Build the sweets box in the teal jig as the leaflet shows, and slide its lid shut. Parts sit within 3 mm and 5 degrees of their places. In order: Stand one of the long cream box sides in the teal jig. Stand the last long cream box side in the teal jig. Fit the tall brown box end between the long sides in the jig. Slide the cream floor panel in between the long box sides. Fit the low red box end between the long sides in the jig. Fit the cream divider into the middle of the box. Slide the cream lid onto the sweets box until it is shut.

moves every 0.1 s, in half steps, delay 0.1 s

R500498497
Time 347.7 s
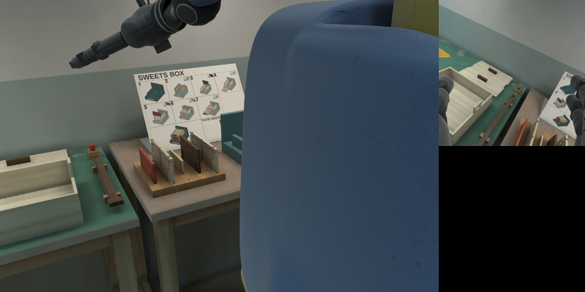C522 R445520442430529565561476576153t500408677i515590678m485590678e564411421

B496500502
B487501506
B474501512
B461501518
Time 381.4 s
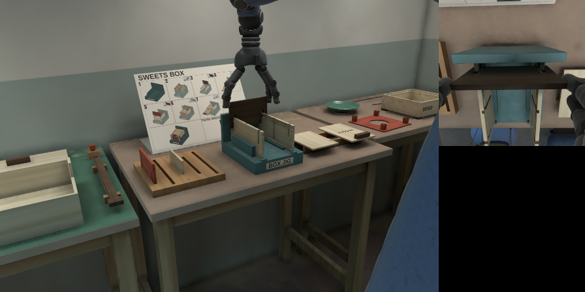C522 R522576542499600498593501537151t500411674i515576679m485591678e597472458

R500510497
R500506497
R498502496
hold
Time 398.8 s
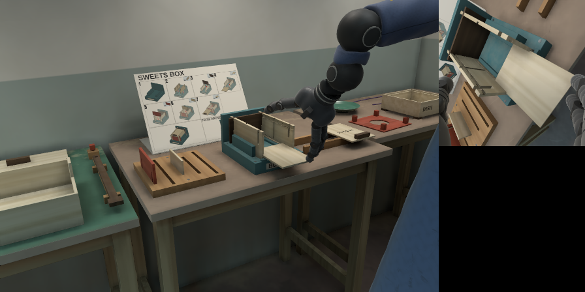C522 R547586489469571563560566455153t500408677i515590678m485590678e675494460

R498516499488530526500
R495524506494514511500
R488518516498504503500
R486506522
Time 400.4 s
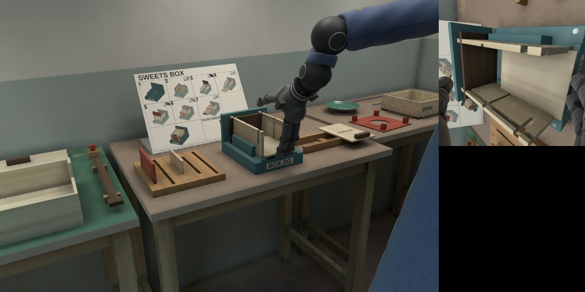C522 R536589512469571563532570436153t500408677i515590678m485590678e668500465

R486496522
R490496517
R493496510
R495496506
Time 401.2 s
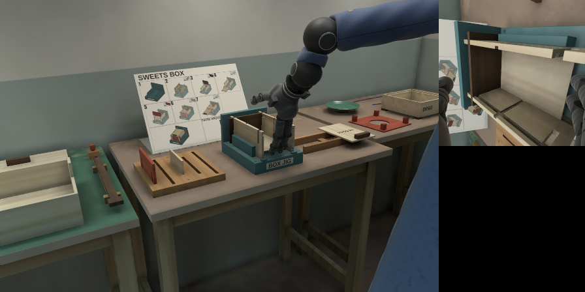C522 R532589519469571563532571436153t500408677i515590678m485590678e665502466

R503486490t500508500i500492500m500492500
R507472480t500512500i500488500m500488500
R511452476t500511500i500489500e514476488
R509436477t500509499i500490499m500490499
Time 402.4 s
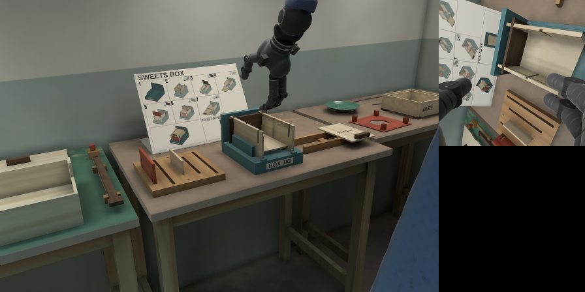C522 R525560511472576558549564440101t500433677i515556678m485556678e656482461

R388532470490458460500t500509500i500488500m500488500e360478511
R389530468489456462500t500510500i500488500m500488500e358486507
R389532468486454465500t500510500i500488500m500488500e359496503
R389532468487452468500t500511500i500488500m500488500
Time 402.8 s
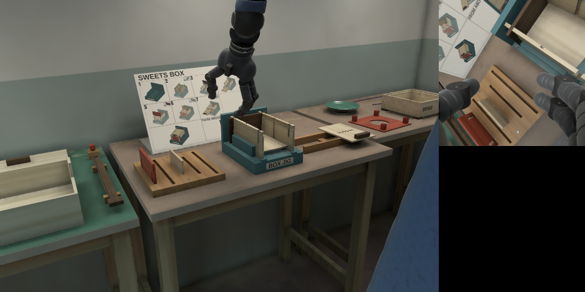C522 R500568504482589543583537459073t500446677i515540678m485541678e626476463

R388532470485452469500t500512500i500488500m500488500
R388532470484452471500t500512500i500488500m500488500
R388534470483450473500t500512500i500489500m500489500
R391532469482450477500t500512500i500495500m500495500
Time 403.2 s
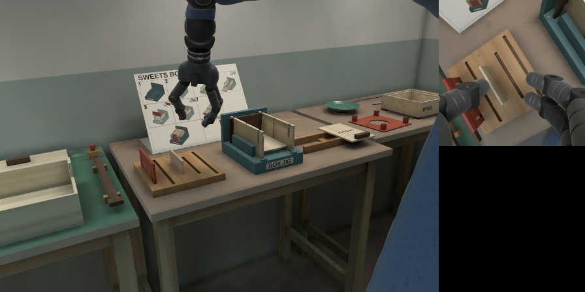C522 R477576498491596527598513488045t500459677i515527678m485527678e595477461

R395530470483450480500t500512500i500496500m500495500e355526460
R401530472483452483500t500512500i500498500e355528450
R407532474483456485500t500503499i500496499m500496499
R413538476482460487500t500501500i500499500m500499500
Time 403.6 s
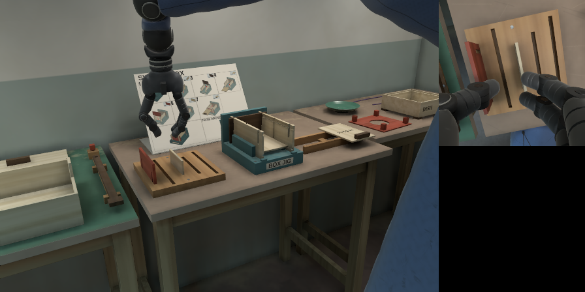C522 R458582493498599513598500519027t500472677i515522678m485522678e565481452

R430544481487466490500t500503499i500498499m500498499e380546444
R449548485491476496500t500512497i500493498m500492498e412536455
R474548491497486498500t500520493i500487495m500486495e448534476
R492546494t500500501i500500501m500501500e477534498
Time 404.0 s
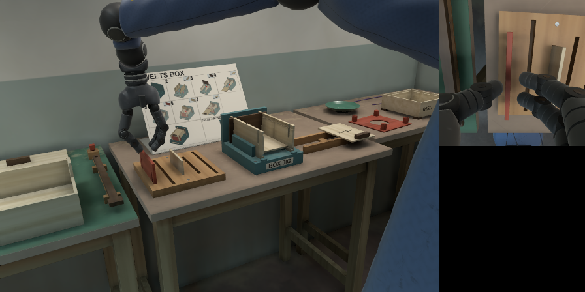C522 R442593488504600502590496543015t500480675i515517677m485516677e541489441

R501536498t500495503i500506502m500507502e492528507
R501526498
R500516497
R500506497
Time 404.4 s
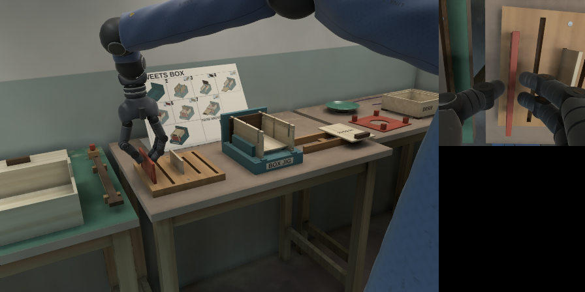C522 R442601488504600502589495545018t500479676i515519678m485520678e539493441

hold
hold
hold
hold
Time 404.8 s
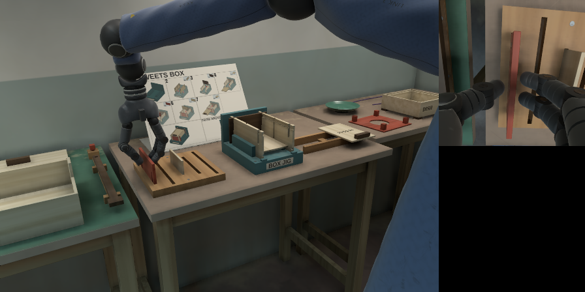C522 R442601488504600502589495545020t500478677i515520678m485520678e539494441

hold
R502498497
hold
R501496498
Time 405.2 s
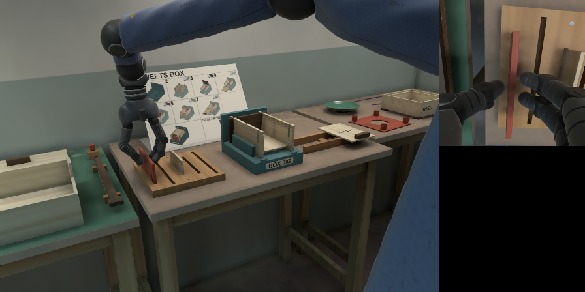C522 R442601488504600502589495544020t500478677i515520678m485520678e539494441

hold
hold
hold
Rt500505500i500495500m500495500
hold
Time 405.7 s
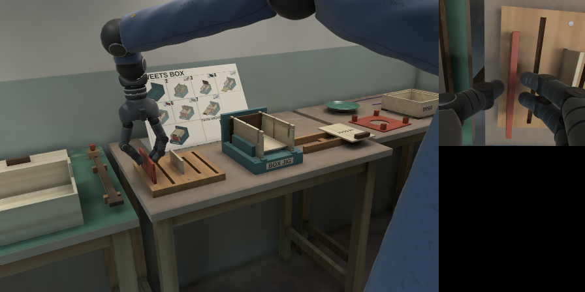C522 R442601488504600502589495544020t500478677i515520678m485520678e539494441

Rt500505500
Rt500505500i500495500m500495500
Rt500505500i500495500m500495500
Rt500505500m500495500
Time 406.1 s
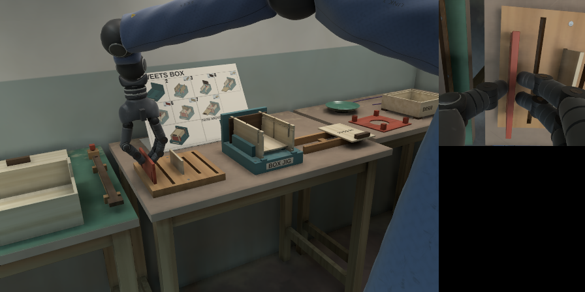C522 R442601488504600502589495544010t500483677i515516678m485516678e539494441

Rt500500499i500500499m500498500
Rt500508496i500494497m500494497
Rt500518491i500486494m500487494
Rt500527486i500480491m500480490
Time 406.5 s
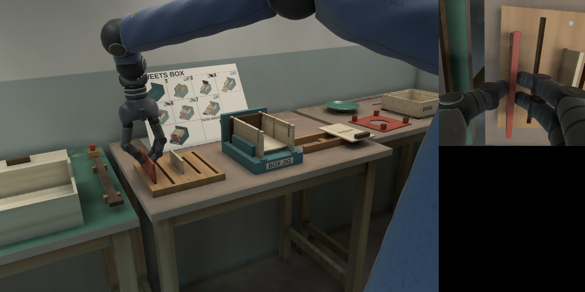C522 R442601488504600502589495544006t500485677i515514678m485513679e539494441

R500494497m500481491
R501484496t500524487
R501470496
R501454498
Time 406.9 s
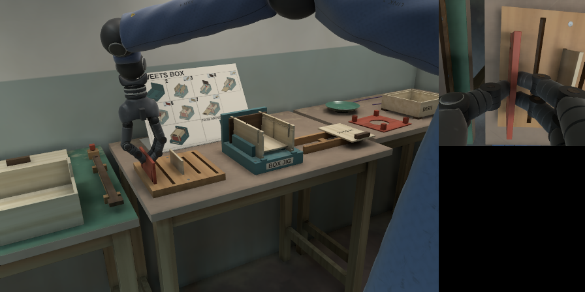C522 R442600488504600502589495544002t500488676i515512677m485512677e539493441

R501446498
R500444497
R501454496e485482479
R500476497e486492485
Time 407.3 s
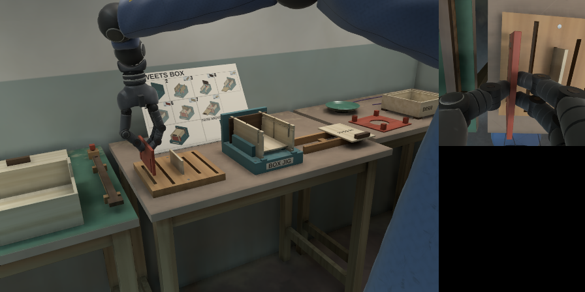C522 R442590488504600502589496544002t500488676i515512677m485512677e539488439

R500492497e489502492
hold
hold
R513480500500506500500
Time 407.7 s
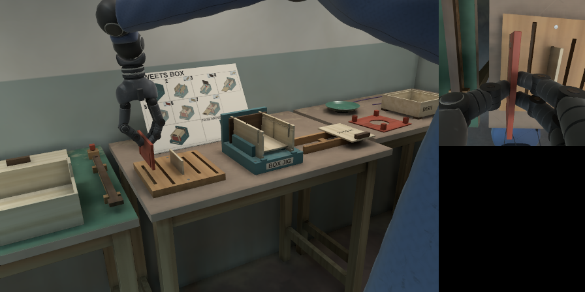C522 R442588488504600502589495544002t500488676i515512677m485512677e539485437

R530464503499514502500e521476505
R556456509499526502500e545462516
R576458511500534500500e566464529
R591462515498540499500e578466533
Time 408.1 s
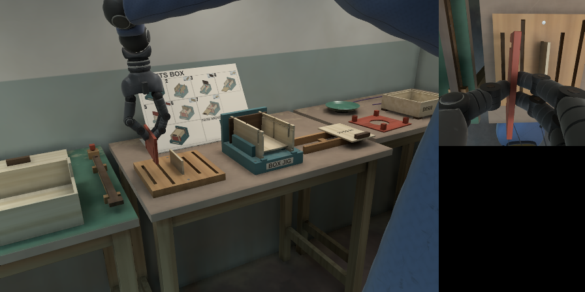C522 R446583489504600502592496538002t500488676i515512677m485512677e545479439

R599468518497544500500e586464531
R603470519497548500500e594470534
R606466518498550499500e593470529
R607468517498550499500e589468521
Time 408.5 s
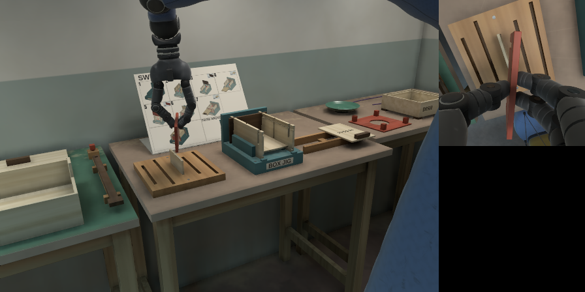C522 R465576493503600500600497509002t500488676i515512677m485512677e566471446

R607468517500550497500e587476520
R604468517500550497500e582476513
R600468519497548498500e576472504
R600470516497546498500e577480507
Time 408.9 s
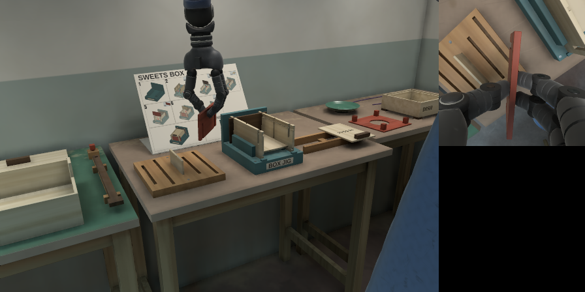C522 R490569498503600499595496468002t500488676i515512677m485512677e587463451

R601470518498548496500e580492512
R601468518500548497500e578484503
R603468519500548497500e573476492
R604468517498550496500e574482495
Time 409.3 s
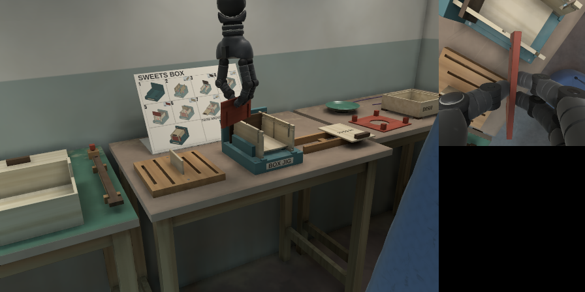C522 R509564502503600496581495441002t500488676i515512677m485512677e606458452

R601472515498548496500e572496503
R584490515498540496500e561510508
R566510511498530496500e546518512
R540528507500520497500e528524516
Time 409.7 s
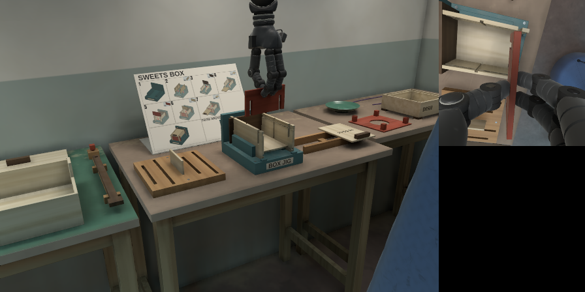C522 R531558506503600495556494417002t500488676i515512677m485512677e623456451

R520538503500510497500
R507538498
R501528496500502500500
R499514494
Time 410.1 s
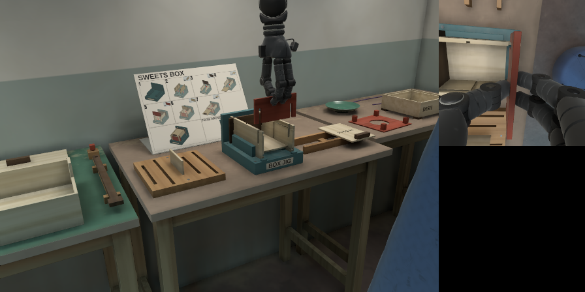C522 R538566508504600493545492411002t500488676i515512677m485512677e627460454

hold
hold
hold
R498496499
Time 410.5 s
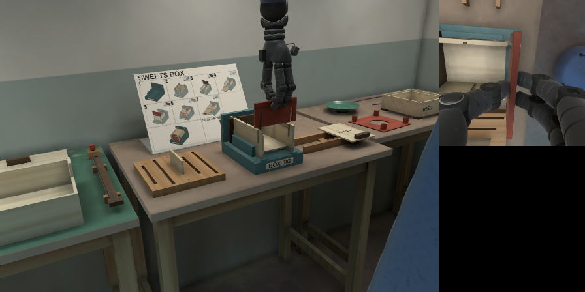C522 R539568508503600493544492411002t500488676i515512677m485512677e628462455

hold
R498502499503498500500
R497508498
R497516498
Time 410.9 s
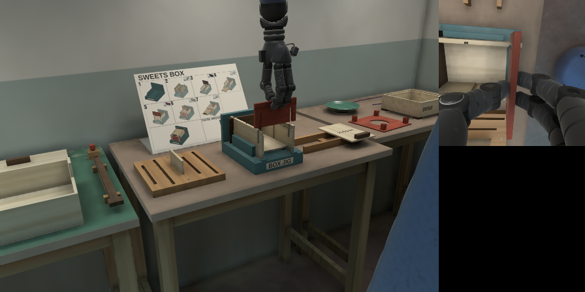C522 R538569508504600494545493411002t500488676i515512677m485512677e628462455

R498520499
R498526499
R500530497t500523488m500480491
R501534496
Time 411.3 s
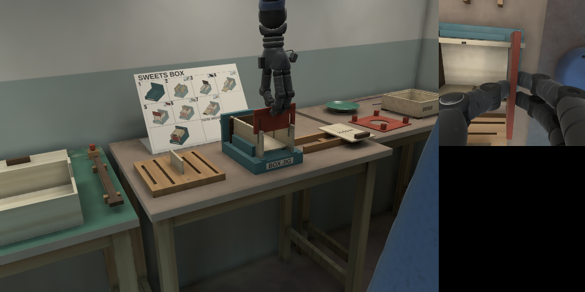C522 R538574508504600494545493411002t500488676i515512677m485512677e628464456

R500534497
R500528497
R500520497e494512508
R498512496
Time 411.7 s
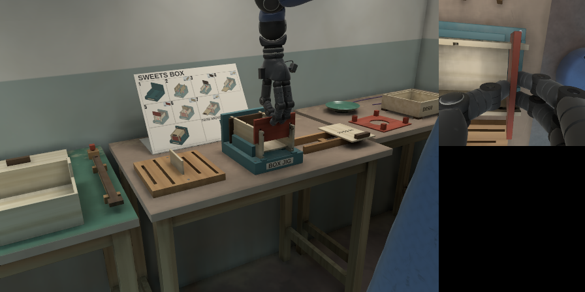C522 R538581508504600494545493411002t500488676i515512677m485512677e629468459

R498508496
hold
hold
hold
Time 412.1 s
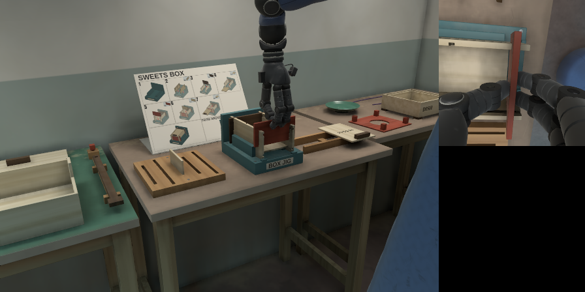C522 R538584508504600494545493411002t500488676i515512677m485512677e628469459

hold
R498506499
R500516497
R500524497
R500526497502500501500
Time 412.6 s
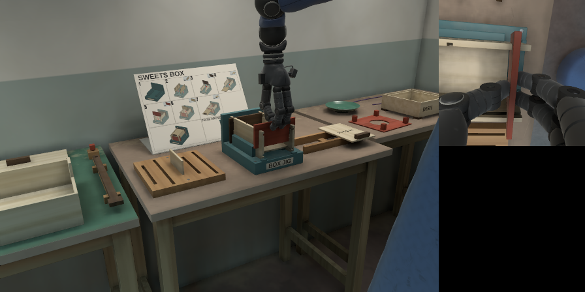C522 R538585508504600494545493411002t500488676i515512677m485512677e628470460

R500526497
R500524497
R497518498
R497512498
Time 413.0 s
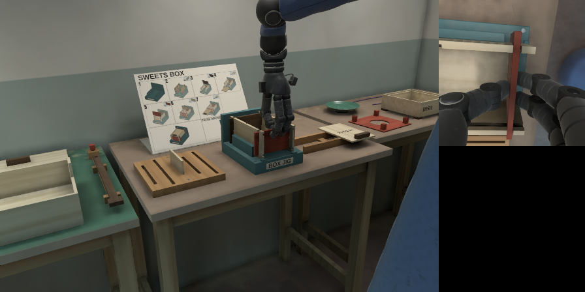C522 R538592508503600495545494411002t500488676i515512677m485512677e629473462

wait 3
Rt500518491i500485494m500485493
Rt500506497i500495498m500495498
Rt500499500i500501500m500501500
Rt500498500i500502500m500502500
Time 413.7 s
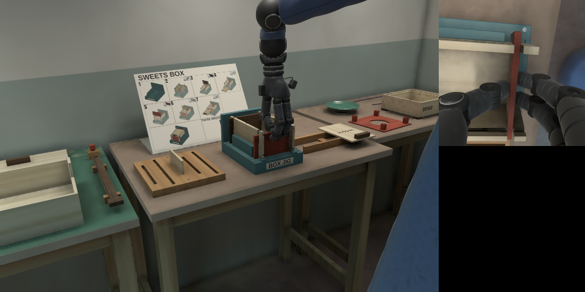C522 R538593508503600495545494411003t500487676i515513677m485513678e629474462

Rt500497500i500503500m500503500
Rt500496500i500504500m500504500
Rt500493500i500506500m500506500
hold
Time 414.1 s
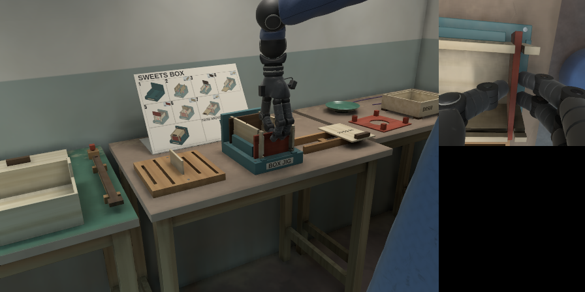C522 R538594508503600495545494411011t500483676i515517678m485516678e629474462

Ri500503500m500503500
hold
R500494497
R500484497
R500468497
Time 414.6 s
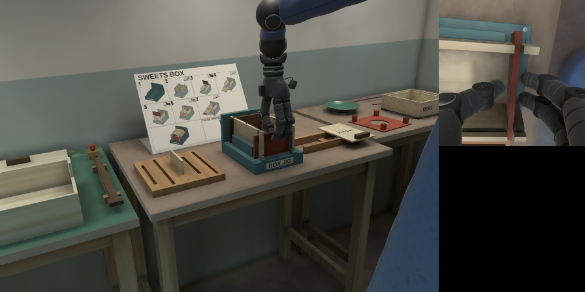C522 R538593508503600495545494411020t500479676i515521678m485520678e629474462

R497448498500498500500
R492436497500496500500e489468482
R479436495500488500500
R462442491503478500500
